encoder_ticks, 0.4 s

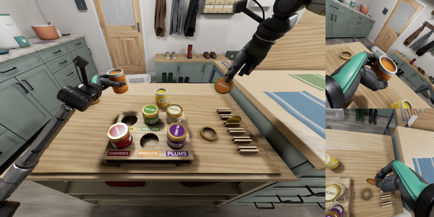R joints 137 55 -111 92 100 -82 71, 565 -249 243, -20 37 -91, 80 -47 -37, 0, tips 15 38 124, 24 53 126, 7 54 125, -10 42 56, -22 42 51. L joints 34 40 -17 119 11 -58 113, 642 211 193, 72 -60 -35, -64 -77 -1, 65, tips 15 -9 124, 20 -90 125, 4 -90 125, -13 -88 121, -28 -103 103. Torso joints 183. Base. Head 0 30. Camera 180 0 434, 75 0 -67, 0 -100 0
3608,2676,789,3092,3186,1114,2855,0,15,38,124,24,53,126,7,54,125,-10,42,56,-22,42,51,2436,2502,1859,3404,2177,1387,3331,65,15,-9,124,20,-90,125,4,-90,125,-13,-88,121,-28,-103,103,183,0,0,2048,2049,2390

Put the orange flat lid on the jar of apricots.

3657,2614,824,3049,3391,992,3203,0,16,51,120,22,45,123,6,50,122,-11,42,57,-21,41,51,2444,2520,1804,3469,2323,1443,3243,51,17,-41,118,20,-73,125,4,-80,124,-12,-83,121,-28,-103,103,183,0,0,2048,2049,2390
